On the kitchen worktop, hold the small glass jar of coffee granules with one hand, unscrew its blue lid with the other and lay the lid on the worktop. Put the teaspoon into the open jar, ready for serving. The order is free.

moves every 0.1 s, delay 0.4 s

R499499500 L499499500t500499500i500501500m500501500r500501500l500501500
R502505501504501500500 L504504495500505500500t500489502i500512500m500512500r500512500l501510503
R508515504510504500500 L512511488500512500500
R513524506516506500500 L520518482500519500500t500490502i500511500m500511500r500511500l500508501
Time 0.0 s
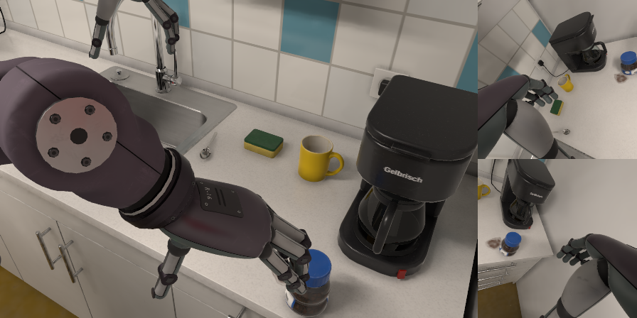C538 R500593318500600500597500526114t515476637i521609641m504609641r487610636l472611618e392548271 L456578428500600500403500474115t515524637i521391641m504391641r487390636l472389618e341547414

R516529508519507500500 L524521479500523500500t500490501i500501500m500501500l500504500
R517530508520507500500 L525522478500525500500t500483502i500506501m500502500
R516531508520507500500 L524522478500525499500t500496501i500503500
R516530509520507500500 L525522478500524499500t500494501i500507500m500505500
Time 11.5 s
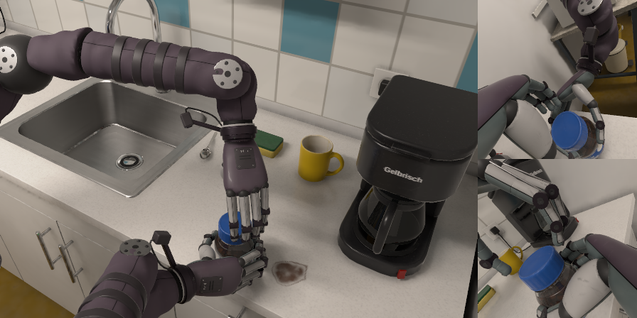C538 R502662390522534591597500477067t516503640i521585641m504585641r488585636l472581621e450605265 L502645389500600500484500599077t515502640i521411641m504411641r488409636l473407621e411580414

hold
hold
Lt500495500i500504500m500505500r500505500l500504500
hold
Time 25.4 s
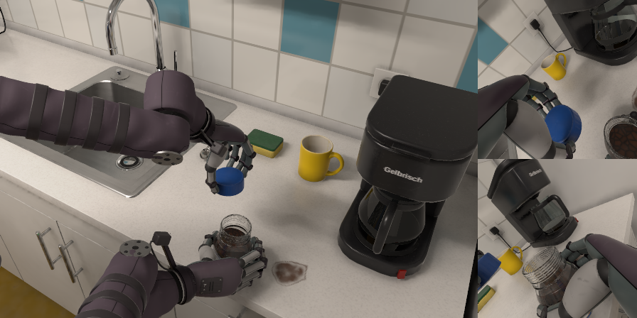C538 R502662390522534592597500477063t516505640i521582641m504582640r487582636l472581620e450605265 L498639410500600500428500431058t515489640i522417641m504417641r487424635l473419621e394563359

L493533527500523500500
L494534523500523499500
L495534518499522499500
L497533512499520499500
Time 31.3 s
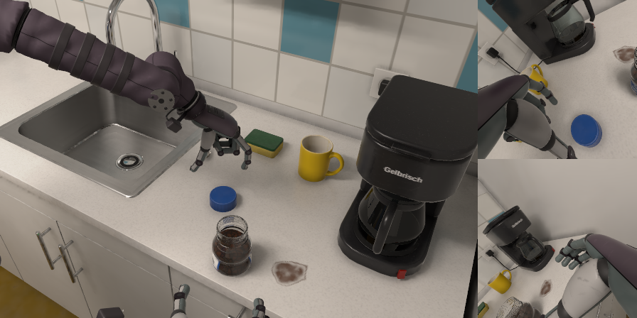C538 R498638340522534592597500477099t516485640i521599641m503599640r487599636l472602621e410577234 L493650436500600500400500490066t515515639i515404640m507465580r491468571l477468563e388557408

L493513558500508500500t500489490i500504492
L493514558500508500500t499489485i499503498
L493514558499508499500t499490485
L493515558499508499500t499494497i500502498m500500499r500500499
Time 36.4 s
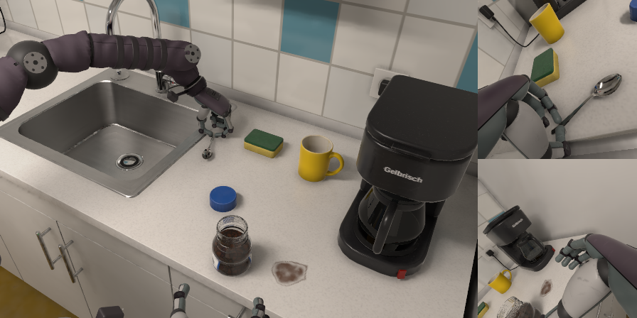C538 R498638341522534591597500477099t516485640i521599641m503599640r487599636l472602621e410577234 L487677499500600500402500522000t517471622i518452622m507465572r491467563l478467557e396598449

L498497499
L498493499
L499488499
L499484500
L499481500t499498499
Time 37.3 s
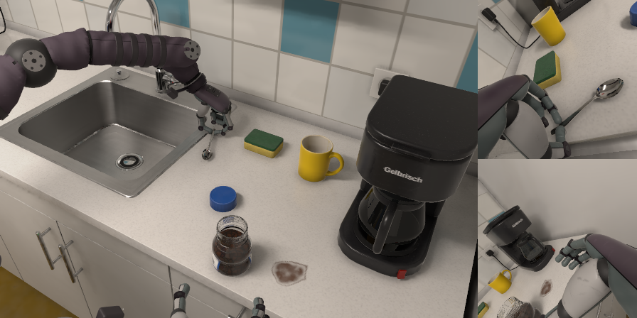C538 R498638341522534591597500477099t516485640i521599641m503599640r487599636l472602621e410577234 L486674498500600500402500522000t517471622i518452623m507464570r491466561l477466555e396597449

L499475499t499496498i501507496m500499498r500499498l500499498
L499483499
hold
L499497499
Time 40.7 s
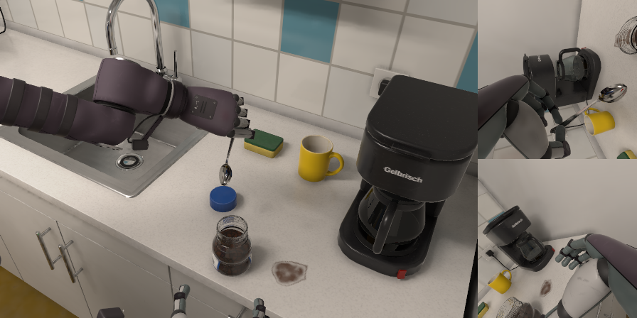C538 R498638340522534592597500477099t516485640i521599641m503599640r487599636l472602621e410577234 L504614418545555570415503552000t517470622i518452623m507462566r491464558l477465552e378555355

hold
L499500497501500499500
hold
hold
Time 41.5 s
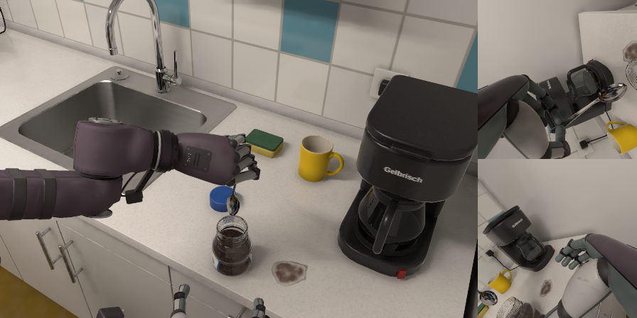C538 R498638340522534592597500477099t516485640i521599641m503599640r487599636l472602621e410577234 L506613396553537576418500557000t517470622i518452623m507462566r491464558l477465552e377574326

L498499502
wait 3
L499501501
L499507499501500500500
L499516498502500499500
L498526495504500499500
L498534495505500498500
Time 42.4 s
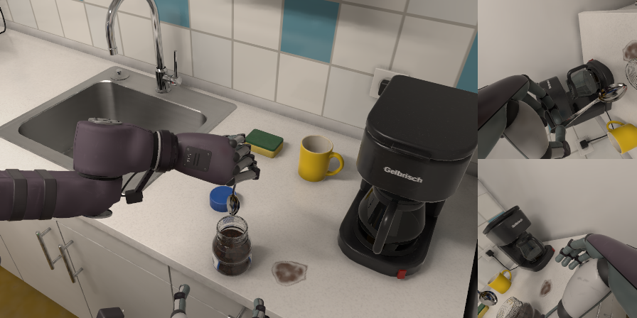C538 R498638340522534592597500477099t516485640i521599641m503599640r487599636l472602621e410577234 L506613396553536576418500557000t517470622i518452623m507462566r491464558l477465552e377574326

L498539496
L498541498
L498540501501500499500
L498536501
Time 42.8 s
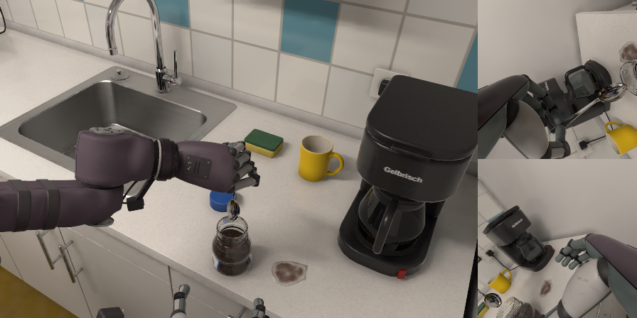C538 R498638340522534592597500477099t516485640i521599641m503599640r487599636l472602621e410577234 L506619395554534577418499557000t517470622i518452623m507462566r491464558l477465552e379583320

L499531501
L499525501
L499520501
L499515501
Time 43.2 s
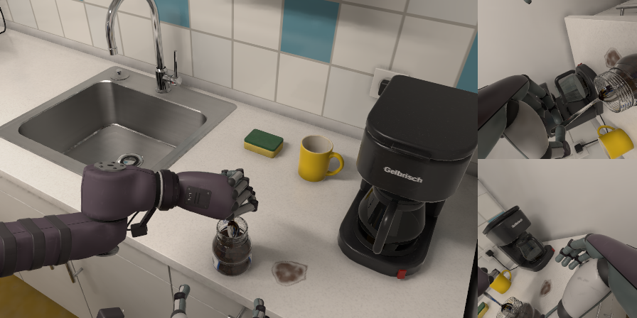C538 R498638340522534592597500477099t516485640i521599641m503599640r487599636l472602621e410577234 L506630394554531578418498557000t517470622i518452623m507462566r491464558l477465552e382593315

L499509501
hold
Lt498498498i500507496
Li500506496m500501502r500501501l500501501
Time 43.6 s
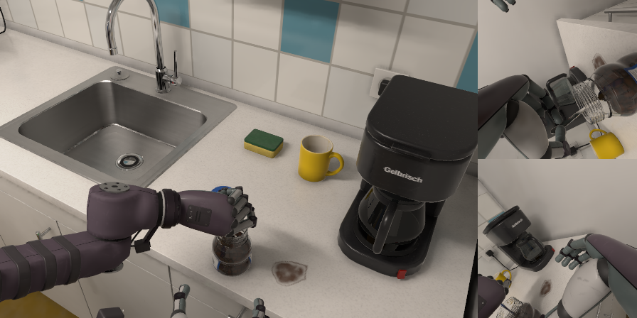C538 R498638340522534592597500477099t516485640i521599641m503599640r487599636l472602621e410577234 L506640394554531578418499558000t517470622i518452623m507462566r491464558l477465552e385603312

hold
Lt499498498m500501503r500501502l500501502
hold
hold
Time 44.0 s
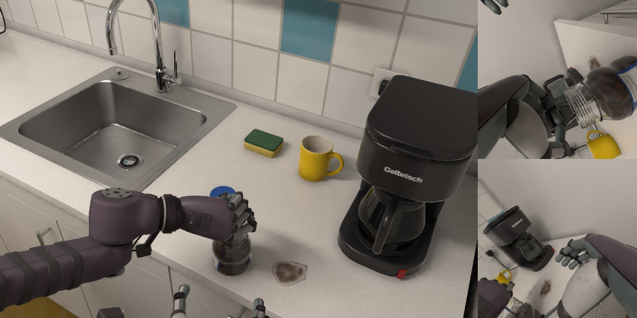C538 R498638340522534592597500477099t516485640i521599641m503599640r487599636l472602621e410577234 L506642394554531578418499557000t516471622i518452623m507462566r491464558l477465552e385604312

hold
hold
Le500496502
Le500484507
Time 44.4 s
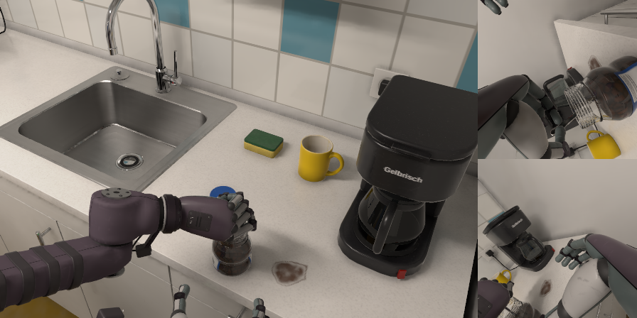C538 R498638340522534592597500477099t516485640i521599641m503599640r487599636l472602621e410577234 L506642394554531578418499558000t516471622i517453623m507464569r491465560l477466554e385604312

Le500473512
Lm500500501r500500501l500500501e501466516
Le501464519
Le502464521
Le502465523
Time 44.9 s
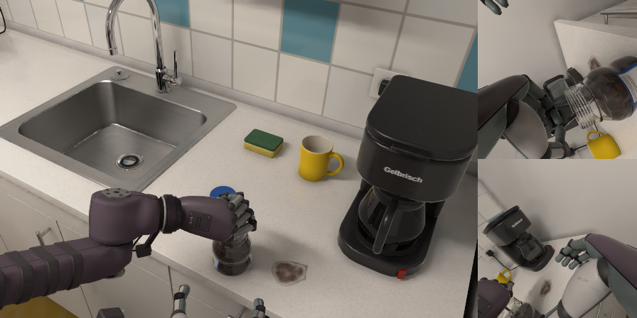C538 R498638340522534592597500477099t516485640i521599641m503599640r487599636l472602621e410577234 L506642394554531578418499558000t516471622i517453623m507464569r491465560l477466554e385602313

Le502466525
Le502467527
Le503468529
Le504467532
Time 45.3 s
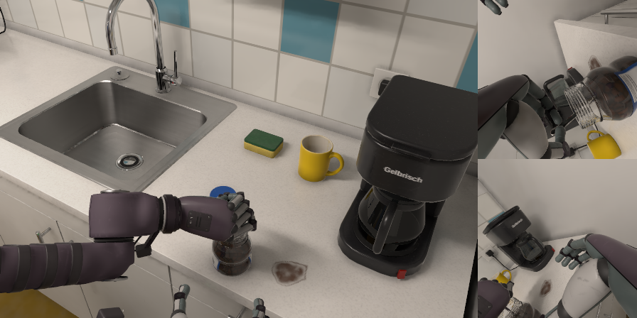C538 R498638340522534592597500477099t516485640i521599641m503599640r487599636l472602621e410577234 L506642394554531578418499558000t516471622i517453623m507464570r491465561l477466555e385591318

Le504467536
Le505468541
Le505469545
L499499501500500501500e506470549
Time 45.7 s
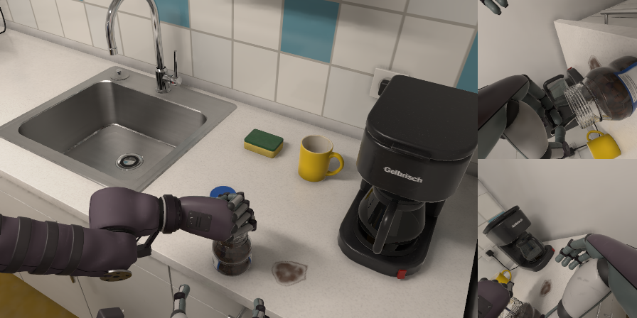C538 R498638340522534592597500477099t516485640i521599641m503599640r487599636l472602621e410577234 L506642394554531578418499558000t516471622i517453623m507464570r491465561l477466555e386580327

Le507472553
L498499501500500500500t500499499i501504498e507478548
Lt500499500i500501500e504487532
Lt500502500i500498500
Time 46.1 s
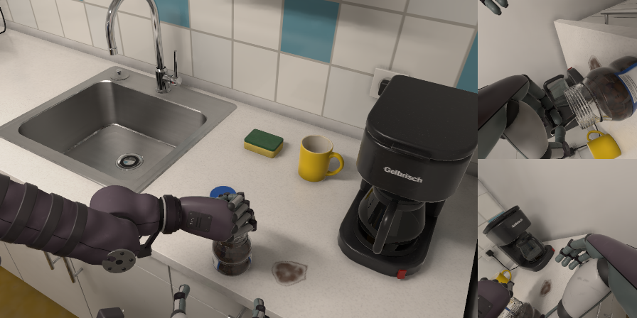C538 R498638340522534592597500477099t516485640i521599641m503599640r487599636l472602621e410577234 L506642394554531578418499557000t516471622i517453623m507464570r491465561l477466555e387569339

L499498500t499504500i499496500
Lt499510499i499487499m500500502r500501502l500501501
Lt499518502i498479499m500501506r500502505l501502504
Lt499519511i498473509m500501506r500502506l501502505
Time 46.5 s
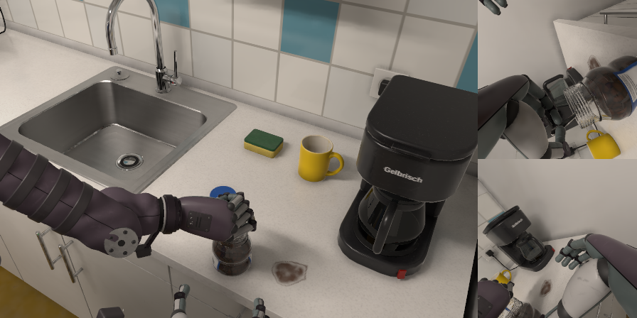C538 R498638340522534592597500477099t516485640i521599641m503599640r487599636l472602621e410577234 L506642394554531578418498557000t516471623i517452623m507464570r491465561l477466555e389561355

Lt500514508m499501507r500501506l501501505
Lr500501504
Lt500502500l500500502
Lm500500501
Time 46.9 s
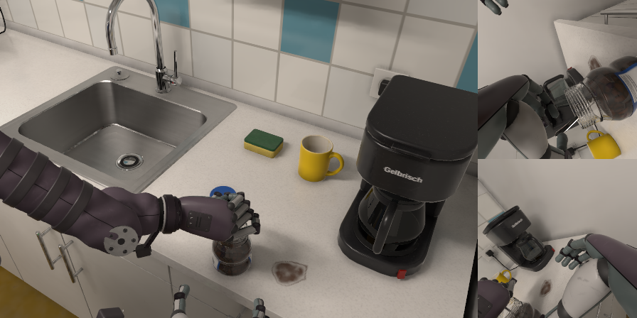C538 R498638340522534592597500477099t516485640i521599641m503599640r487599636l472602621e410577234 L506642394554531578418498557020t515485623i516436622m507465574r491467564l478467558e389561356

Lm500500501r500500501
hold
hold
hold
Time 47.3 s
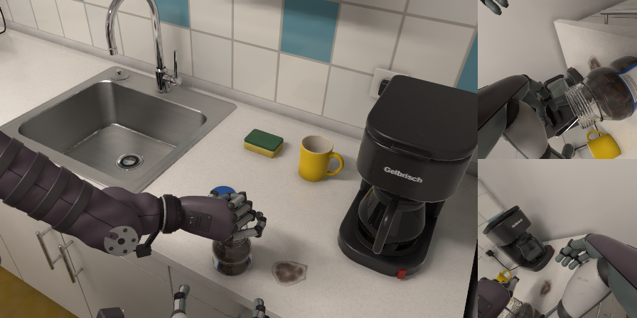C538 R498638340522534592597500477099t516485640i521599641m503599640r487599636l472602621e410577234 L506642394554531578418498557038t515495631i515421632m506465579r491468569l478468562e389561356

hold
L497498498
L494494494
L490490488
L486485483
L482479478
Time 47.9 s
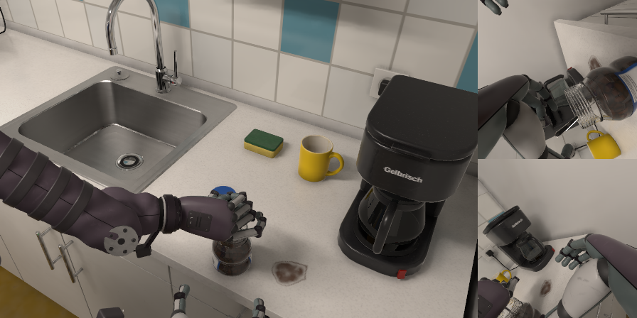C538 R498638340522534592597500477099t516485640i521599641m503599640r487599636l472602621e410577234 L506642394554531578418498557038t515495631i515421632m506465580r491468570l478468562e389561356

L478471473
L476465468e461485493
L474460465e458484497
L474459465e460483503
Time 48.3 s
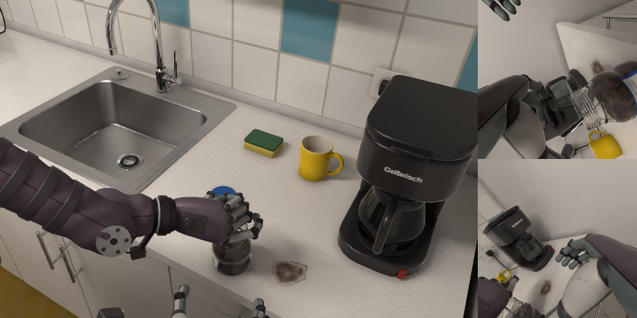C538 R498638340522534592597500477099t516485640i521599641m503599640r487599636l472602621e410577234 L504640391554531578418498558038t515495631i515421632m506465580r491468570l478468562e386560354

L475460467
L480468473
L487480484
hold
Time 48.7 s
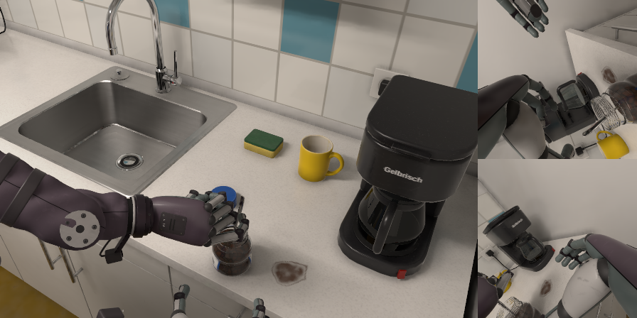C538 R498638340522534592597500477099t515485640i521599641m503599640r487599636l472602621e410577234 L497630381555531578418499558038t515495631i515421632m506465580r491468570l478468562e374555352

hold
hold
hold
hold
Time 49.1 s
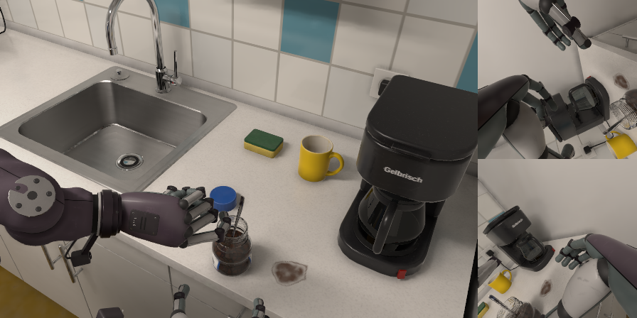C538 R498638340522534592597500477099t516485640i521599641m503599640r487599636l472602621e410577234 L490618371555531578418499558038t515495631i515421632m506465580r491468570l478468562e364550355

hold
hold
hold
hold
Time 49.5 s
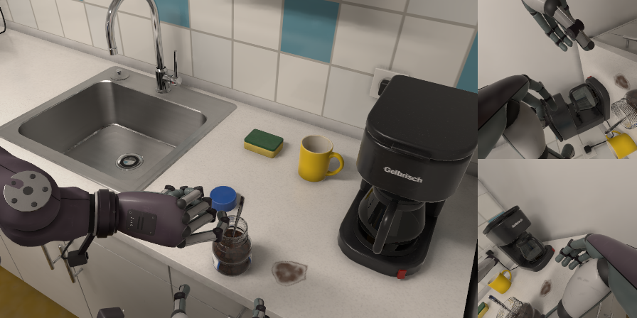C538 R498638340522534592597500477099t516485640i521599641m503599640r487599636l472602621e410577234 L490618371554531578418498557038t515495631i515421632m506465580r491468570l478468562e363550355

hold
hold
hold
hold
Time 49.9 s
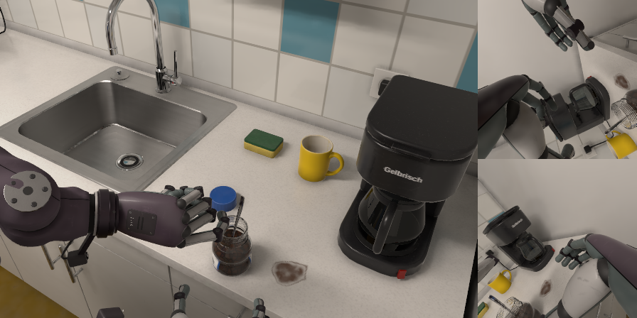C538 R498638340522534592597500477099t516485640i521599641m503599640r487599636l472602621e410577234 L490618371554531578418498557038t515495631i515421632m506465580r491468570l478468562e363550355

hold
hold
hold
hold
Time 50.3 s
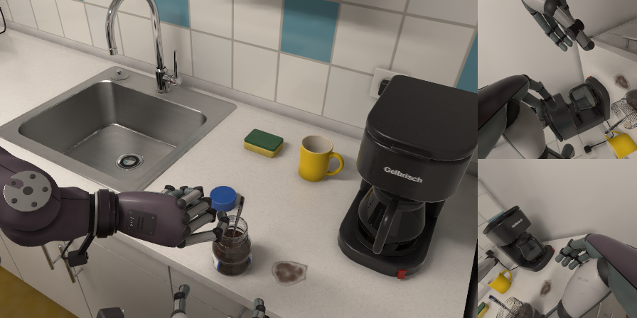C538 R498638340522534592597500477099t516485640i521599641m503599640r487599636l472602621e410577234 L490618371554531578418498557038t515495631i515421632m506465580r491468570l478468562e363550355

done
